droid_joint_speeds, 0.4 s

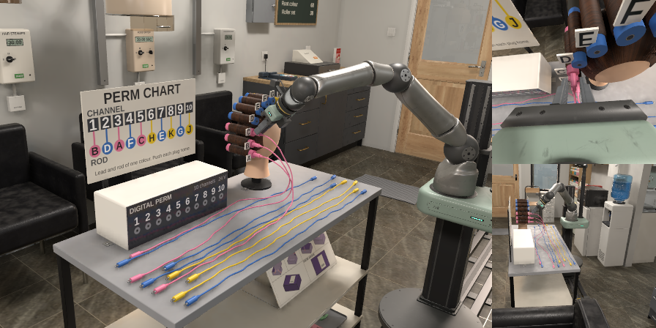R joints 48 44 27 60 -63 66 -100, 569 -517 1054, 0 -70 -71, -100 1 -1, 22. Torso joints 437. Base. Camera 1755 364 1429, -74 -59 -32, -63 77 4

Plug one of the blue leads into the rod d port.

[-0.09, -0.25, -0.08, 0.23, 0.09, 0.30, 0.32, 0.80, 0.000, 0.000, 0.000, 0.000]
